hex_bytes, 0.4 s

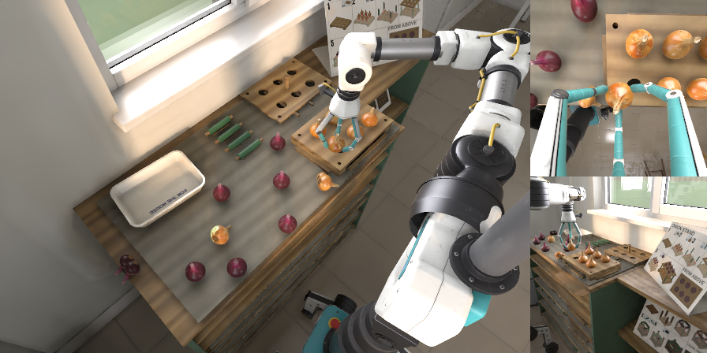R 208 857 698, 0 100 -1, 96 1 28, 49, tips 0 -29 199, 27 16 199, -27 16 199. Base. Camera 969, -1 83 56, 100 1 0

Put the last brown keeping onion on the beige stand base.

8A88F29A7800800800CDD800800800800800800800800800800800800
